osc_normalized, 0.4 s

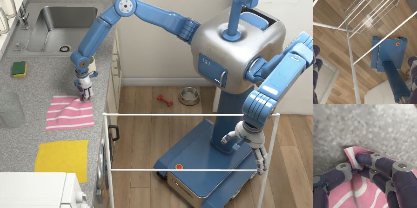R 570 -456 15, 7 3 -100, 2 100 4, 0, tips 0 -16 143, 12 -4 139, -12 -5 143. L 520 386 366, 0 0 -100, -1 -100 0, 126, tips 0 75 145, 12 -74 147, -12 -74 147. Camera 1139 617 1304, -46 -46 -76, -71 71 0

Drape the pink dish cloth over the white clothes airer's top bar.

[0.058, -0.002, 0.277, 0.067, -0.012, -0.008, 1.00, 0.000, 0.000, 0.000, 0.000, -0.013, -0.006, 0.000, 0.000, -0.006, 0.011, -0.138, 0.098, -0.112, -0.075, -0.148, -0.66, 0.000, -0.090, 0.000, 0.000, 0.101, 0.000, 0.000, 0.101, 0.000]
